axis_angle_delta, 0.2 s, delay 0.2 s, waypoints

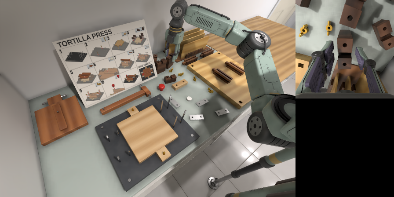R 801 -44 955, 0 0 -100, 95 31 0, 44. Base. Camera 283 487 1444, 51 -37 -78, -56 -83 3

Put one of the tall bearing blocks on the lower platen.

position: 0.0 0.0 -1.1; rotation: 0.61 -0.79 -0.12 0.1
base: 0.0 0.0 0.0
